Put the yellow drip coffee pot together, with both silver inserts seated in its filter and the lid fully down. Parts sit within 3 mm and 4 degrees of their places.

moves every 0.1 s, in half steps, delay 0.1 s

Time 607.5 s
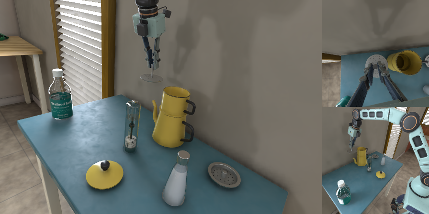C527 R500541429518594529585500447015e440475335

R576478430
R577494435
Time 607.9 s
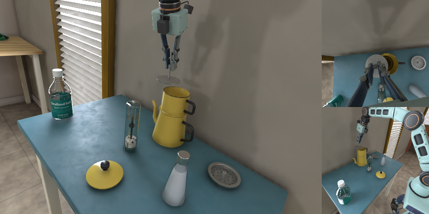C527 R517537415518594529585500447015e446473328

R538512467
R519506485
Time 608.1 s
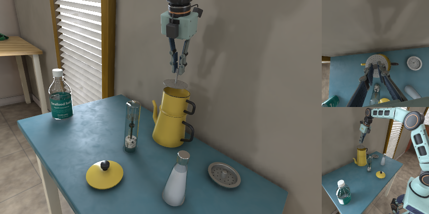C527 R522539411518594530585501447015e449473326

R507500496499502498500
hold
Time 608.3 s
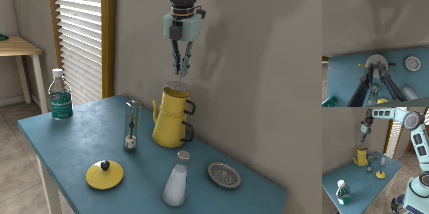C527 R525539409518594529584500446015e449473326

hold
R500514500
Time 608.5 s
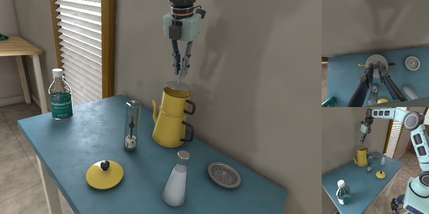C527 R524539409519594529584500446015e449473326

R500530500501500502500
R498534501
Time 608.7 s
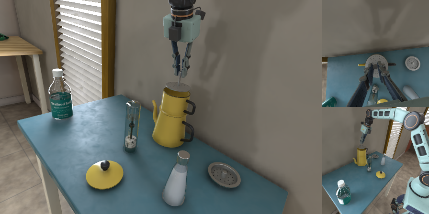C527 R524541409519594529584500446015e449473326

R500528500
R500530500
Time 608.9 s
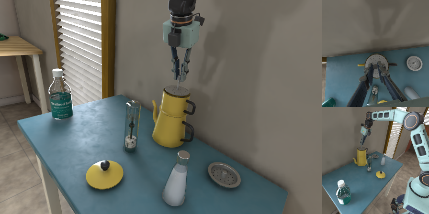C527 R524545409518594529584501446015e449474326

R500538500
R500550500
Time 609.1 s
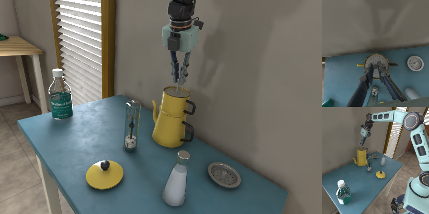C527 R524548409518594529584501446015e450474326

R500554500
R500556500
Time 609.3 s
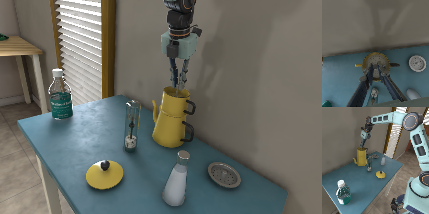C527 R524554409518594529584501446015e450474327

R500552500
R498540501
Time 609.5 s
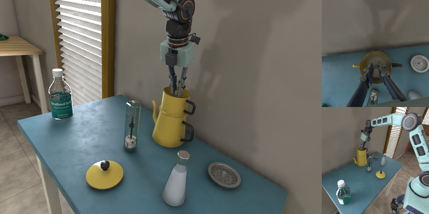C527 R524560409518594529584501446015e451475327

R498526501
hold
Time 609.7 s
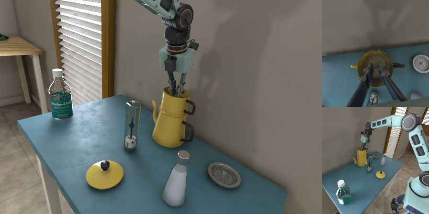C527 R524564409518594529584501446015e451476328

R499504498
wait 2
R500504500500500500510
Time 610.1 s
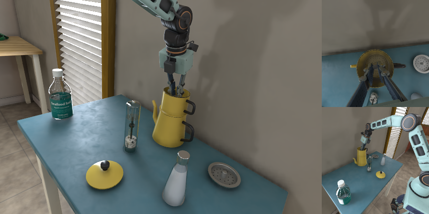C527 R524565409518594529584501446015e451476328

hold
hold
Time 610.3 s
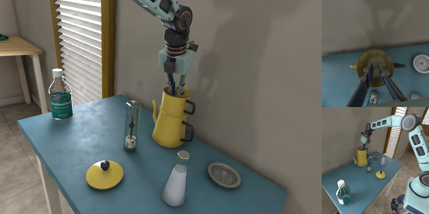C527 R524565409518594529584501446019e451476328

hold
R500488500
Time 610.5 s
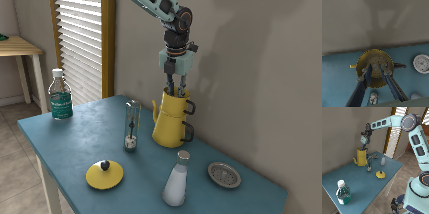C527 R524565409518594529584501446026e451476328

R500472500
R500450500
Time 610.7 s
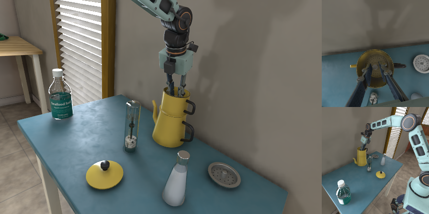C527 R524564409518594529584501446026e451476328

R502428499
R511424488500498500500
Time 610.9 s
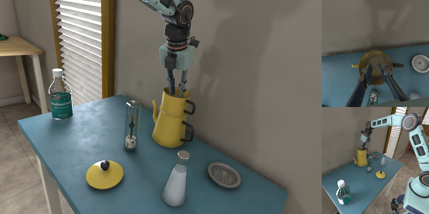C527 R524560409518594529584501446026e450475327

R526438471
R544464451500498500500
